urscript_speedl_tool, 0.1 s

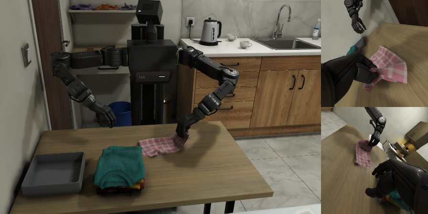R -223 603 1109, 13 99 -3, 97 -14 -21, 39, tips 12 14 104, 18 65 105, 3 65 105, -11 66 102, -24 68 92. L 116 666 1140, -14 99 -3, 96 15 24, 0, tips 13 -39 102, 17 -47 106, 2 -45 104, -11 -40 102, -23 -41 92. Base. Camera 1489, 1 42 91, 100 -2 0

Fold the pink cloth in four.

speedl(in_tool([0.000, 0.000, 0.000, 0.00, 0.00, 0.00]), a=5) # right
rq_move(131) # right
set_thumb([0.000, 0.000, 0.000]) # right
set_index([0.000, 0.000, 0.000]) # right
set_middle([0.000, 0.000, 0.000]) # right
set_ring([0.000, 0.000, 0.000]) # right
set_little([0.000, 0.000, 0.000]) # right
speedl(in_tool([0.006, -0.048, -0.025, 0.10, 0.02, -0.03]), a=5) # left
rq_move(255) # left
set_thumb([0.000, 0.000, 0.000]) # left
set_index([0.000, 0.000, 0.000]) # left
set_middle([0.000, 0.000, 0.000]) # left
set_ring([0.000, 0.000, 0.000]) # left
set_little([0.000, 0.000, 0.000]) # left
set_base([0.000, 0.000, 0.00])
